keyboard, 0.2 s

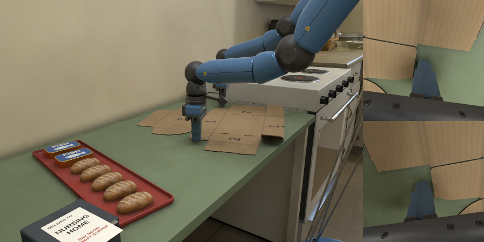R 186 375 1459, -3 100 2, -31 1 -95, 0. L 45 376 1013, 0 100 0, -30 0 -95, 0. Base. Camera 1172, -1 30 95, 100 2 0

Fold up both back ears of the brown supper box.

R> a2 f5 s5 i1 L> d2 f4 w4
